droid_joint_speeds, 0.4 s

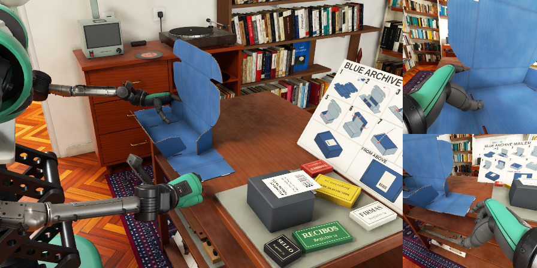R joints -23 62 9 106 129 -24 -35, 453 -308 738, 18 66 -73, 97 1 25, 50, tips 15 2 124, 15 90 126, 6 44 74, -10 40 66, -22 39 60. L joints 25 38 -31 94 70 -13 14, 602 117 757, 32 -73 -61, -92 -8 -39, 73, tips 24 -6 125, 22 -95 125, 4 -92 125, -12 -88 121, -28 -90 109. Torso joints 180. Base. Camera 188 -1024 1298, 37 81 -46, 91 -42 -2

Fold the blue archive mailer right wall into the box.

[-0.01, -0.02, 0.01, 0.00, 0.00, -0.01, -0.01, 0.54, 0.001, 0.002, -0.001, 0.000, 0.003, 0.000, 0.000, 0.000, 0.000, 0.000, 0.002, 0.001, 0.000, 0.000, 0.000, 0.00, 0.00, 0.00, 0.00, 0.00, 0.00, 0.00, 0.21, 0.000, 0.000, 0.000, 0.000, 0.000, 0.000, 0.000, 0.000, 0.000, 0.000, 0.000, 0.000, 0.000, 0.000, 0.000, 0.000, 0.000, 0.000, 0.000]
